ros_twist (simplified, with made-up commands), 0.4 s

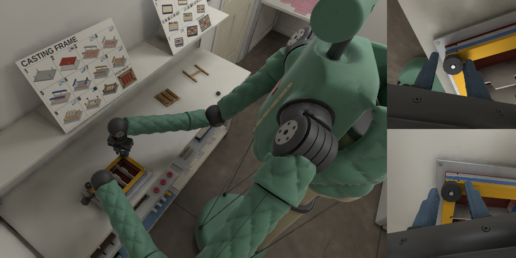R 737 117 894, 0 0 -100, -100 -4 0, 39. L 667 371 896, 0 0 -100, 65 -76 0, 39. Base. Camera 308 741 2027, 10 -62 -78, -95 -29 12

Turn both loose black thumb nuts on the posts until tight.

right_twist: {linear: {x: 0.001, y: -0.001, z: -0.001}, angular: {x: 0.01, y: 0.01, z: 0.00}}
right_gripper: {position: 0.031}
left_twist: {linear: {x: 0.001, y: -0.001, z: -0.001}, angular: {x: 0.00, y: 0.00, z: 0.00}}
left_gripper: {position: 0.031}
cmd_vel: {linear: {x: 0.000, y: 0.000}, angular: {z: -0.002}}
